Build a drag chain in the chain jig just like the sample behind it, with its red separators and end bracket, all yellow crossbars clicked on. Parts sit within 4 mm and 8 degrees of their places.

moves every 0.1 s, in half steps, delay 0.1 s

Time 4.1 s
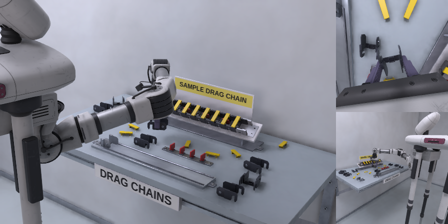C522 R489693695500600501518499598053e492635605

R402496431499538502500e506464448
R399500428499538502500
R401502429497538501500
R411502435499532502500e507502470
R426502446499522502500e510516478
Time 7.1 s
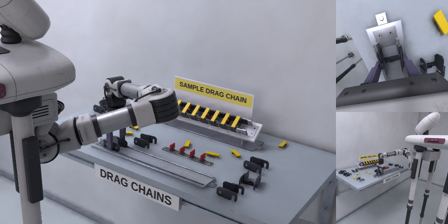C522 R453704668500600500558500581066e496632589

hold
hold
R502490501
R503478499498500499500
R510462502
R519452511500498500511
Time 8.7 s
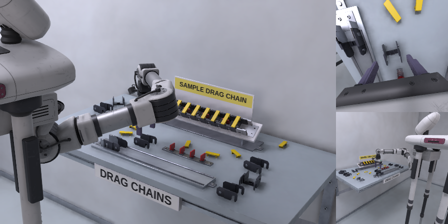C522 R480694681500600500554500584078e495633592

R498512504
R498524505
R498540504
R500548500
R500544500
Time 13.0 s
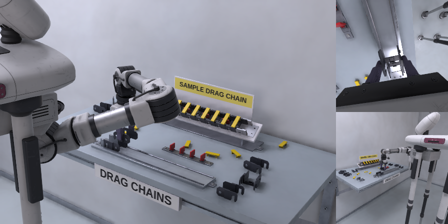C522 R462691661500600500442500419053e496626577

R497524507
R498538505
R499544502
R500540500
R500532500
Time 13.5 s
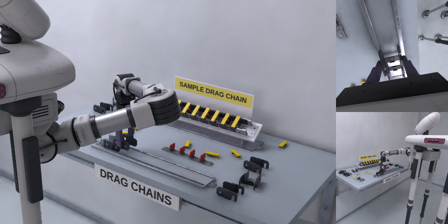C522 R462700662499600500442499419053e496629579

R500522500
R500514500
Re503510499
hold
hold
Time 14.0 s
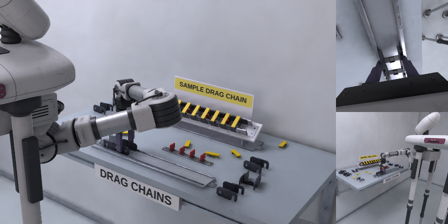C522 R462704662499600500442500419053e497632579

hold
R500500500
hold
hold
hold
R500500500500500500514
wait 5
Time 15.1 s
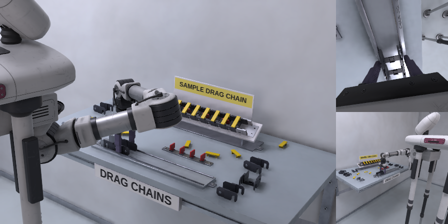C522 R462704662499600500442500419067e497632579

R500496500
R500484500
R503468497500498500500
R515452491500494500500
R540452481500486500511
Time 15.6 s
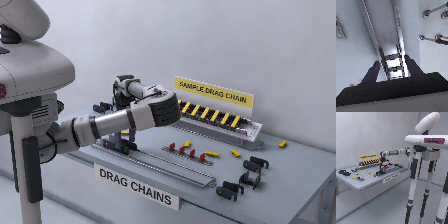C522 R462699661499600500443500418067e497630578

R576468464501474498500
R604486450500464500500
R618498444500454500500
R620502443500448500500
R620502443498442499500e499538438
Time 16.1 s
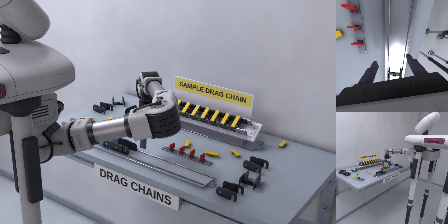C522 R487693650499600501471500404078e497631562

R620502443499438497500e497534448
R620504443501436498500
R620502443501436498500
R620502443499436497500
R620502443499436497500
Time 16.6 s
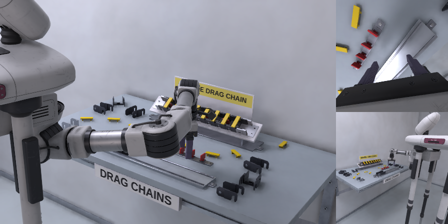C522 R519693635499600501529501404078e496640548

R620502443498438499500
R620504443498440499500
R621502445501444498500
R619502446501450498500
R608502450499460497500
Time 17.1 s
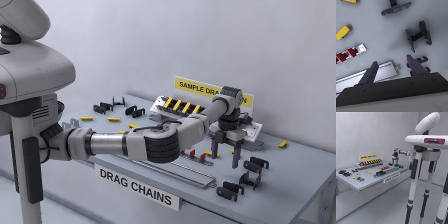C522 R552694620499600500574501433078e497643548

R589502459499470497500
R563500474499482497500
R537500486501490498500
hold
R504500502
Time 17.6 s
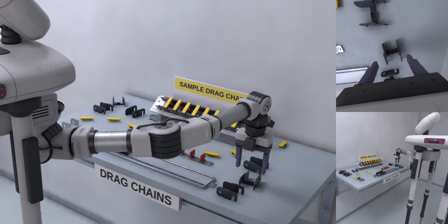C522 R570695611499600500586501450078e499644556

hold
hold
hold
R503510503
R504524506
R502540505
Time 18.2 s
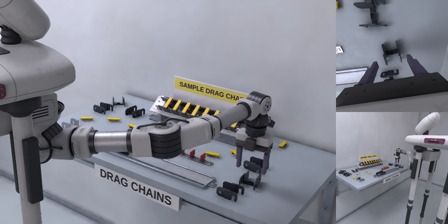C522 R570695612500600500586501450078e499645557

R501548503499500497500
R502544501
R500530500500500500464
R500514500
hold
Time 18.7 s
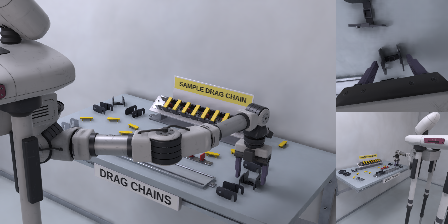C522 R571706612500600500586500450078e499650556

hold
hold
hold
hold
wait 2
R500488500
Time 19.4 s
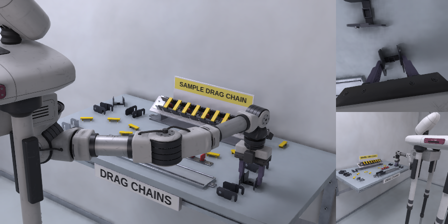C522 R571706612500600500586500450053e499650556

R497472501500502500500
R489448506500510500500
R473434512500518500500
R442442526500528500500
R413462537500538500500
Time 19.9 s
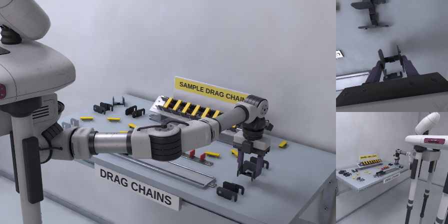C522 R568696614500600500583500444053e499645555

R395482547501546503500
R390494549501552503500e493496473
R387502550501558503500
R385502551501560503500
R385502551499562502500
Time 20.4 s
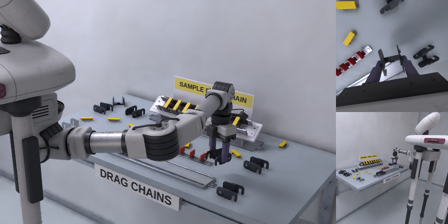C522 R541691625501600500550500414053e496641547

R386502552499564502500
R386502552502564501500
R386500552502562501500
R386500552501560503500
R386500552501558503500
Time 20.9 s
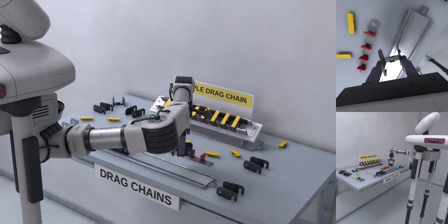C522 R510691638501600500494500400053e495636549

R386502552499554502500e505480551
R387500550499548502500
R399500544502538501500
R415500538502530501500
R439500527501520503500
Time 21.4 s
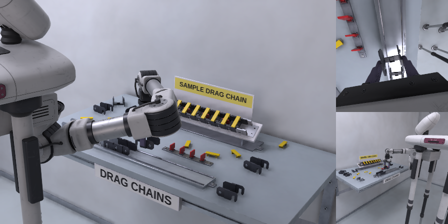C522 R480691651501600500450500413053e496629562

R464500517500510500500
R483500508
R495500502
hold
hold
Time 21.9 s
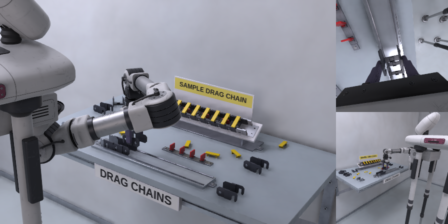C522 R471691655500600500442500419053e496627568

R501512503
R501526503
R501538503
R500542500
R500538500
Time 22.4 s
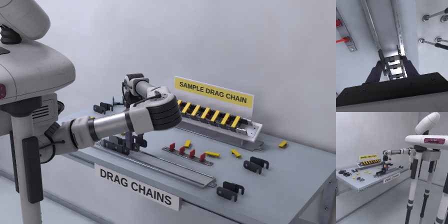C522 R471698656500600500442500419053e497629569

R501530498
R501520498e504516502
R500514500
hold
hold
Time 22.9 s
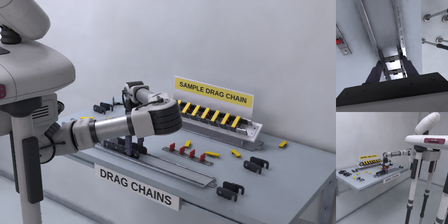C522 R471703655500600500442500419053e498633570

R500500500
hold
hold
hold
R500500500500500500514
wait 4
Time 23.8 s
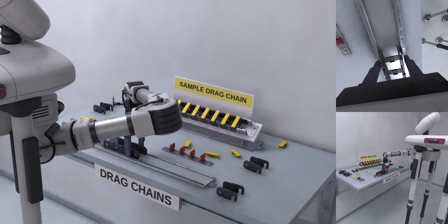C522 R471703655500600500442500419067e498633570

hold
R500496500
R500484500
R503470497
R513454491
R531452475500500500511
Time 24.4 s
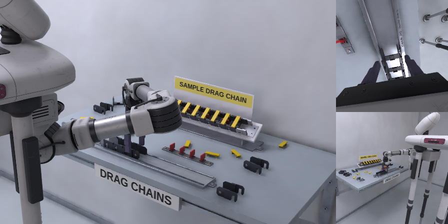C522 R472699655500600500442500419067e497631569

R559468452
R583486432
R597496421e488518411
R601500418500498500500
R601504418
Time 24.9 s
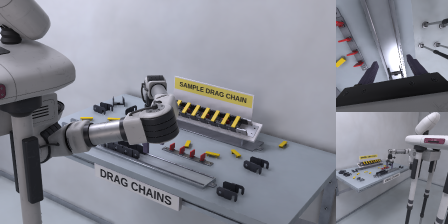C522 R491693639500600500442500419078e494630551

R601504418498498499500
R601504418
R603504419
R603504417500498500500
R602502417e488520468
